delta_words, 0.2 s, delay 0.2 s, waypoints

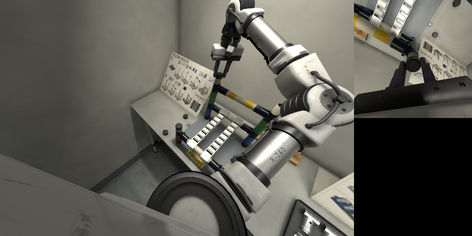R 200 294 509, 0 100 1, -100 0 4, 33. Base. Camera 620, 0 77 64, 100 0 0

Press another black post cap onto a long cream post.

R right 1 down 9 near 1 close 10 B500500500
